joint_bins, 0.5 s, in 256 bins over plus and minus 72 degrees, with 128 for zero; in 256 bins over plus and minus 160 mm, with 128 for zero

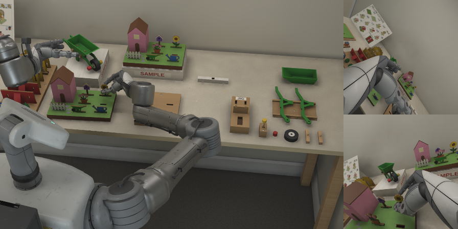R joints 73 35 -86 82 19 -11 131, 757 101 69, -4 83 -56, 99 10 7, 16, tips 15 28 134, 16 73 135, 7 48 74, -11 43 68. L joints 74 63 -28 133 -131 98 -18, 575 131 374, 72 -66 -21, -60 -74 30, 104, tips 9 10 133, 25 -112 135, 6 -113 135, -11 -113 131. Torso joints 577. Base. Camera -623 -565 1358, 70 20 -69, 27 -96 -1

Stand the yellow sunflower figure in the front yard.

129 129 128 130 129 127 128 43 128 128 128 128 128 128 127 128 131 128 128 129 128 128 128 128 128 128 128 255 128 128 128 128 128 128 128 128 128 128 128 128 128 128 128 128
